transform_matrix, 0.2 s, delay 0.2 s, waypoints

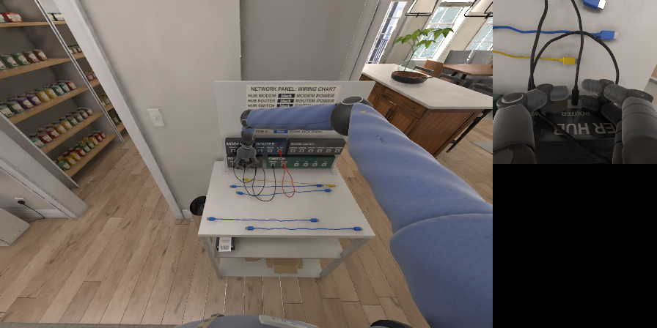R 912 7 85, 8 8 -99, 0 100 8, 19, tips 0 -21 159, 15 20 160, -15 22 160. Base. Head 0 42. Camera 143 -4 817, 74 0 -67, 0 -100 0
matrix: -0.997 0.004 0.080 0.912 0.010 0.997 0.077 0.007 -0.080 0.077 -0.994 0.085; gripper: 0.019; thumb: 0.000 -0.021 0.159; index: 0.015 0.020 0.160; middle: -0.015 0.022 0.160
base: 0.000 0.000 0.000
head: 0.000 0.734

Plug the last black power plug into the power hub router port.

matrix: -0.997 0.010 0.070 0.882 0.015 0.997 0.075 0.007 -0.069 0.076 -0.995 0.105; gripper: 0.023; thumb: 0.000 -0.023 0.159; index: 0.015 0.022 0.160; middle: -0.015 0.024 0.160
head: 0.002 0.733
